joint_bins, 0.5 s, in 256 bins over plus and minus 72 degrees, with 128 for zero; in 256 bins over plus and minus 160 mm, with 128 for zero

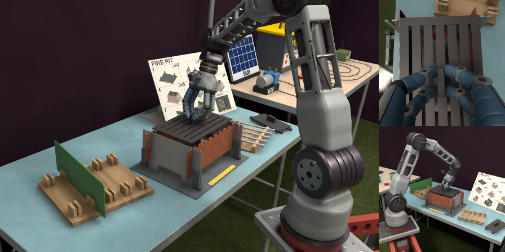R joints 83 20 106 22 65 -34, 456 -459 176, 32 19 -93, 49 -87 0, 5, tips 18 -11 146, 18 10 146, -18 10 146, -18 -11 146. Torso joints 293. Base. Camera 972 585 681, -39 -82 -42, -91 41 6

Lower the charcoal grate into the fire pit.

128 129 130 129 124 126 0 128 128 128 128 128 128 128 128 128 128 128 128 128 128 128 128
